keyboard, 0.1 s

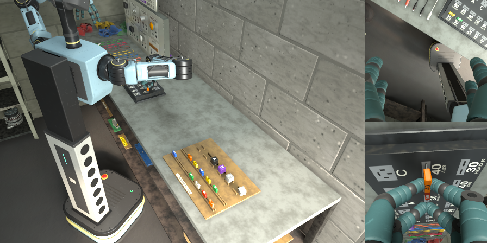R -208 900 1475, -27 89 37, -87 -7 -48, 1, tips 19 -7 130, 19 11 131, -19 5 130, -19 -4 130. L -532 567 1636, 0 100 0, 86 0 -51, 112, tips 19 66 131, 19 -66 131, -19 -66 131, -19 66 131. Base. Camera 1828, 1 63 78, 100 -1 0

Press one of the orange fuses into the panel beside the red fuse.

R> f4 x1
